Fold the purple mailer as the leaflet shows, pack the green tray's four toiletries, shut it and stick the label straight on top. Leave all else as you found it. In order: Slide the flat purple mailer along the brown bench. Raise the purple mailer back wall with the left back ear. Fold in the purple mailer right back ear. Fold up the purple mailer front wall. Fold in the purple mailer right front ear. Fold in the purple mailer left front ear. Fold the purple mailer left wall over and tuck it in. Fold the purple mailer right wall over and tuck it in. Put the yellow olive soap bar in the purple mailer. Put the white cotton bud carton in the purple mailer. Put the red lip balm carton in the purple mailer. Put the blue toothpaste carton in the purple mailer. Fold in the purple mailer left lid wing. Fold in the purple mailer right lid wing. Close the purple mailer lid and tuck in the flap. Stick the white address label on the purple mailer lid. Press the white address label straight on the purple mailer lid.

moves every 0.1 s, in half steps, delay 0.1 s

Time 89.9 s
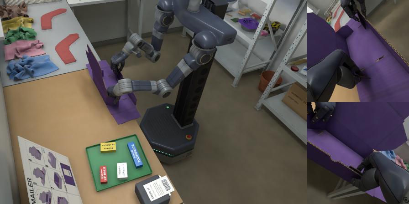C546 R461752558488599493415486450008t515527625i516557625m507543573r490541564l478539559e516762619 L465761499493600496552501415000t507466623i519460621m506455563r490457555l478458551e533746514

R491458504499482513500t500498500i499503500
R488468510499470520500t500497499i499504500
R487478513498462525500t500494499i499511500
R488484515496456531500t500487499i500518500m500500501r500500501
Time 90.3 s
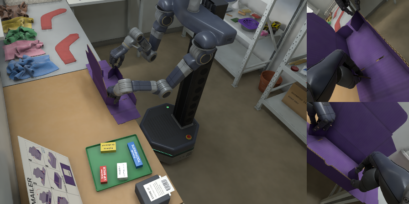C546 R459744559476596488430474434014t515524624i515562625m507544573r490541564l478539559e516762622 L465761499493600496552501415000t507466623i519461621m506455563r490457555l478458551e533746514

R487484516499454534500t500484500i500521500l501500501
R485488514500456536500t500490500
R489494512501458538500
R490500511503460541500r500499501
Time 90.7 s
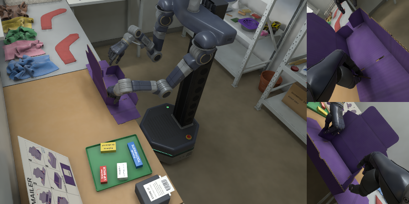C546 R456741562457587476464459416038t515510624i515582625m507544574r490541565l479539559e527763625 L465761499493600496552501415000t507466623i519460621m506455563r490457555l478458551e533746514

R492506510502464544500 L502532499
R493512507503466546500 L502526499
R493512507505466547500 L502516499
R493512507505468547500 L502510499
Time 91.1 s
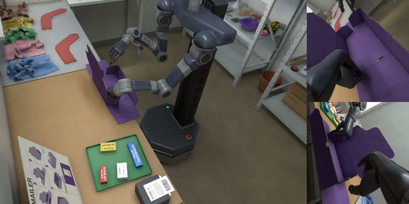C546 R454741564438570464502455411038t515510624i515583625m507544574r490540566l479539560e539763624 L465761499494600497552500415000t507466623i519460621m506455563r490457555l478458551e533746514

R495512508505470544500 L502504499
R497510507505474540500 L502500499
R499506506504480531500 L503498501
R501502504501488516500
